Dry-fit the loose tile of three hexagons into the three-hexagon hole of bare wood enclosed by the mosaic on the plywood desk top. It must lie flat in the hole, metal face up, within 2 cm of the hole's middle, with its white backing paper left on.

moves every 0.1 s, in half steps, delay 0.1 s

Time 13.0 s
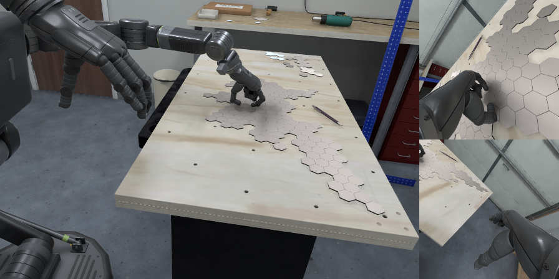C531 R463549357500600500600500500096t515488623i521606624m504606625r487607622l472604602e404537296 L536609489500599513401498511021t515478607i517430608m506455563r490457556l478458551e440561519

Lt501501499i500497499m500501505r500501502
Lm500502507r500502506l501502505
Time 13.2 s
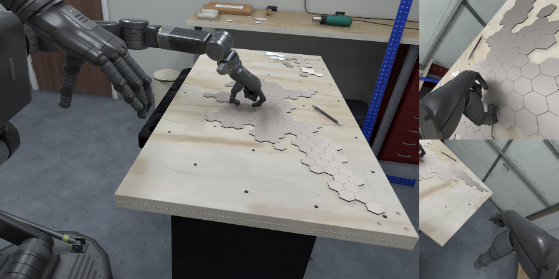C531 R463549357500600500600500500096t515488623i521606624m504606625r487607622l472604602e404537296 L536609489500599513401498510024t515480607i517427608m506456564r490458556l478459551e440561519

Lm500501507r500501505l501501504
L497490501t501500500m500500506l501501506
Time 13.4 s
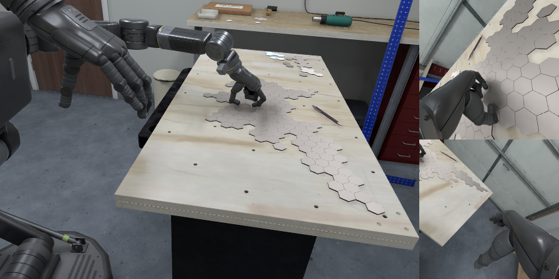C531 R463549357500600500600500500096t515488623i521606624m504606625r487607622l472604602e404537296 L535609489500599513401498510023t515480606i517426608m506457569r490459559l478460554e440561519

L497474501r501502503
L492448503r500502503l501501504e500472504
